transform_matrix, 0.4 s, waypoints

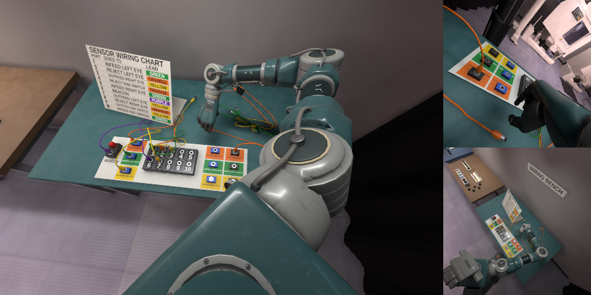R 404 -277 97, 7 5 -100, -52 85 1, 11, tips 15 28 125, 15 66 126, 6 43 74, -10 40 66, -21 39 59. Base. Head -44 64. Camera 98 -48 668, 31 -30 -90, -70 -72 0
matrix: -0.850 -0.522 0.072 0.404 -0.519 0.853 0.053 -0.277 -0.089 0.008 -0.996 0.097; gripper: 0.011; thumb: 0.015 0.028 0.125; index: 0.015 0.066 0.126; middle: 0.006 0.043 0.074; ring: -0.010 0.040 0.066; little: -0.021 0.039 0.059
base: 0.000 0.000 0.000
head: -0.770 1.115

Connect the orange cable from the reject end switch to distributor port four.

matrix: -0.711 -0.547 0.442 0.424 -0.468 0.837 0.283 -0.306 -0.525 -0.005 -0.851 0.091; thumb: 0.014 0.027 0.124; index: 0.015 0.066 0.125; little: -0.021 0.039 0.058
head: -0.769 1.114
